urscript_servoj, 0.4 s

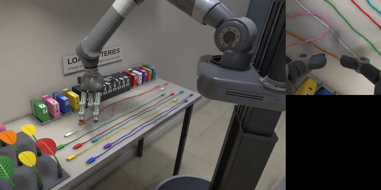R joints 27 61 40 99 138 -54 138, 594 17 73, -6 -5 -100, -18 98 -4, 22, tips 0 -24 158, 30 124 157, 0 22 160, -30 125 157. Torso joints 862. Base. Camera 223 848 608, 16 -88 -46, -97 -22 8
servoj([0.4694, 1.0690, 0.6927, 1.7355, 2.4065, -0.9489, 2.4002])
rq_move(218)
set_thumb([0.000, -0.024, 0.158])
set_index([0.030, 0.124, 0.157])
set_middle([0.000, 0.022, 0.160])
set_ring([-0.030, 0.125, 0.157])
set_torso([0.862])
set_base([0.000, 0.000, 0.0000])

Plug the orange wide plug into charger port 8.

servoj([0.5215, 1.1491, 0.8043, 1.6925, 2.3306, -1.0045, 2.0641])
set_index([0.030, 0.125, 0.157])
set_middle([0.000, 0.021, 0.160])
set_ring([-0.030, 0.124, 0.157])
set_torso([0.863])
set_base([0.000, 0.000, -0.0002])
